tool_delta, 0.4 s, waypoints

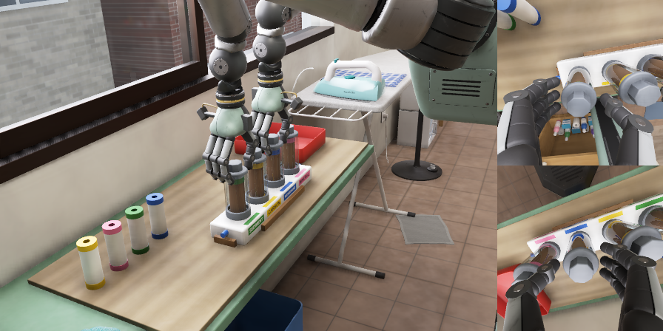R 34 437 1155, -1 100 0, -69 -1 -72, 63, tips 0 -41 145, 23 39 147, 0 39 146, -23 39 147. L -54 436 1000, 0 100 0, 68 0 73, 63, tips 0 41 145, 23 -39 147, 0 -40 147, -23 -39 147. Base. Camera 1424, -2 39 92, 100 6 0

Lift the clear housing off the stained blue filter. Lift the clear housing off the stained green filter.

R500499500500500518499t500500500i500499500m500500500r500499500 L500500500500500518499t500499500i500500500m500500500r500500500 B500500500
